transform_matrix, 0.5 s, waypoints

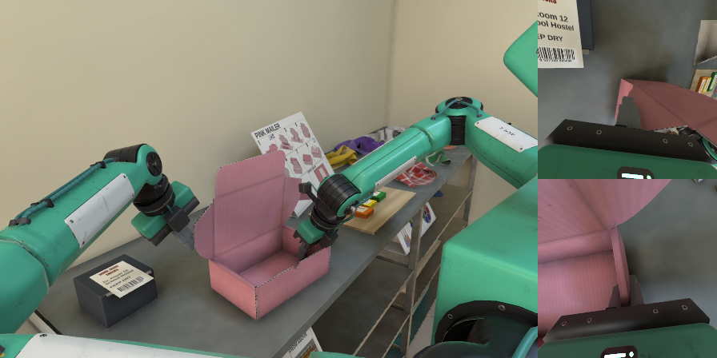R 589 -110 21, 48 3 -88, 5 -100 0, 9. L 627 173 146, 13 -46 -88, 6 -88 46, 0. Base. Camera 20 463 501, 73 -60 -33, -65 -76 -4
right matrix: 0.876 0.050 0.480 0.589 0.043 -0.999 0.026 -0.110 0.481 -0.002 -0.877 0.021; gripper: 0.009
left matrix: 0.990 0.055 0.129 0.627 0.108 -0.884 -0.455 0.173 0.088 0.465 -0.881 0.146; gripper: 0.000
base: 0.000 0.000 0.000

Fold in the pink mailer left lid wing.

right matrix: 0.862 0.037 0.506 0.591 0.032 -0.999 0.018 -0.110 0.506 0.001 -0.862 0.014; gripper: 0.000
left matrix: 0.906 0.054 0.419 0.583 0.165 -0.958 -0.234 0.104 0.389 0.281 -0.877 0.144
base: 0.000 0.000 -0.001
